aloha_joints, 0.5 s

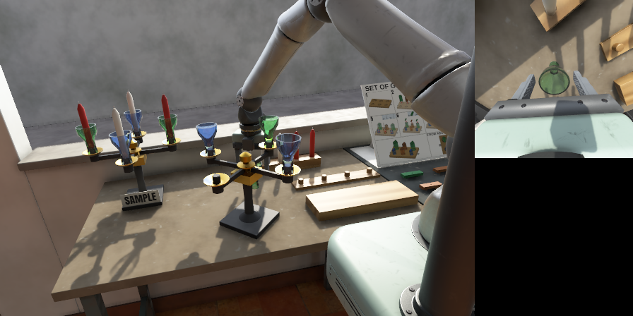R joints -20 49 6 89 -6 43 58, 574 235 72, 0 0 -100, -50 -87 0, 78. Torso joints 469. Base. Camera -282 416 488, 91 -14 -40, -18 -98 -7
[-0.349, 0.849, 0.098, 1.545, -0.111, 0.750, 1.018, 0.71, 0.469, 0.000, 0.000, 0.000]

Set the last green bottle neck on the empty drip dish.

[-0.349, 0.843, 0.098, 1.545, -0.110, 0.755, 1.017, 0.46, 0.469, 0.000, 0.000, 0.000]
